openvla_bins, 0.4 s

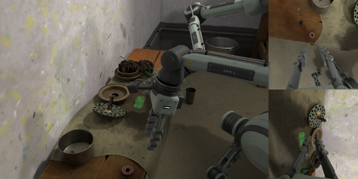R 44 -4 968, -77 42 49, -54 -83 -14, 17. L 46 132 676, -19 83 52, -7 -54 84, 42. Camera 614, -2 -85 -53

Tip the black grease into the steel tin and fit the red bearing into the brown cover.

128 125 171 164 95 153 37 94 170 151 126 138 145 93
